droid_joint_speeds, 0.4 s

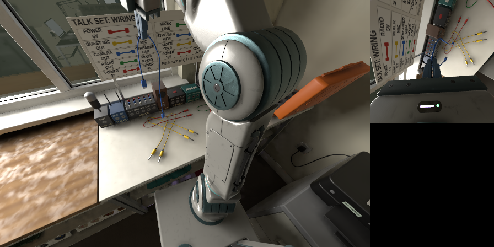R joints 19 3 35 64 -3 90 76, 500 103 438, 40 9 -91, -80 -47 -39, 2. Torso joints 320. Base. Camera -2 125 548, 62 -21 -75, -32 -95 0

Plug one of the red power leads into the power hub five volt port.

[0.00, 0.00, 0.00, 0.00, 0.00, 0.00, 0.00, 1.00, 0.000, 0.000, 0.000, 0.000]
